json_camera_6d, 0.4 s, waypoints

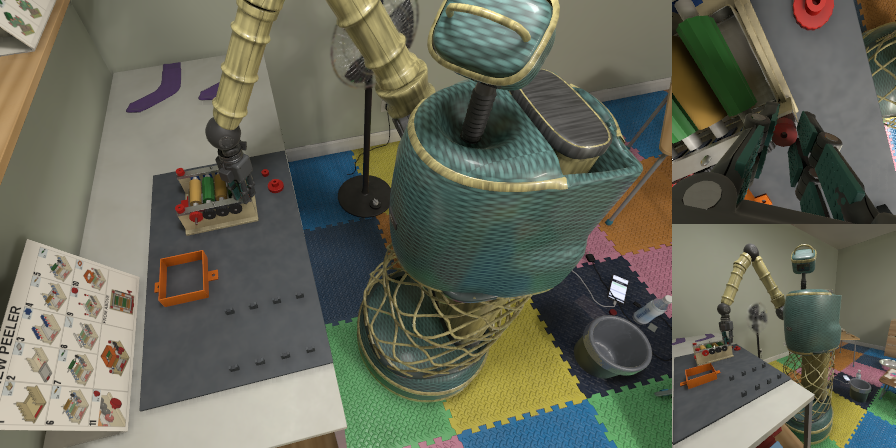R -276 -94 1173, 4 60 80, 88 36 -31, 22. Base. Camera 1012, -4 -59 -81
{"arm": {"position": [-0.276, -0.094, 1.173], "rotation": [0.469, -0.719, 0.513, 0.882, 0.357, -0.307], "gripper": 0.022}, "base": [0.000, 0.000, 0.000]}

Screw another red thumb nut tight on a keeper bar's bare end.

{"arm": {"position": [-0.276, -0.095, 1.172], "rotation": [0.178, -0.795, 0.579, 0.983, 0.119, -0.140], "gripper": 0.032}, "base": [0.000, 0.000, 0.001]}
